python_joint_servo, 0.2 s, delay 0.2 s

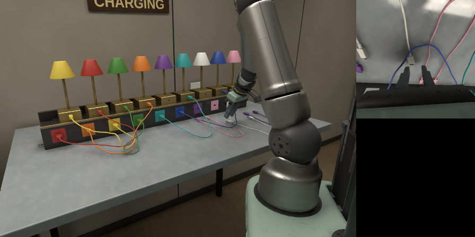R joints 40 23 -43 119 57 40 -91, 215 -465 46, 35 -22 -91, 54 84 0, 29. Torso joints 384. Base. Camera 178 584 377, 24 -92 -32, -97 -25 -3
arm.servo_j([0.705, 0.397, -0.753, 2.078, 0.999, 0.704, -1.580])
arm.gripper.move(0.029)
torso.move(0.384)
base.move(0.000, 0.000, 0.000)

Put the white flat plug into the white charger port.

arm.servo_j([0.776, 0.439, -0.713, 2.093, 1.077, 0.690, -1.687])
